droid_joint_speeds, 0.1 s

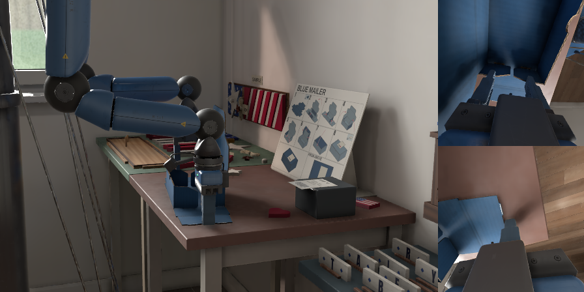R joints 10 -12 94 0 -82 -2, 344 -264 18, 0 0 -100, -14 -99 0, 0. L joints -21 -2 94 0 -91 -78, 400 90 72, 1 0 -100, -99 16 -1, 62. Torso joints 801. Base. Camera -48 -1502 427, 32 93 -18, 95 -32 0

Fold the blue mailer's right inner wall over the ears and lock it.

[-0.04, -0.01, -0.08, 0.00, 0.11, 0.14, 1.00, 0.00, 0.00, 0.00, 0.00, 0.00, 0.00, 0.33, 0.000, 0.000, 0.000, 0.00]
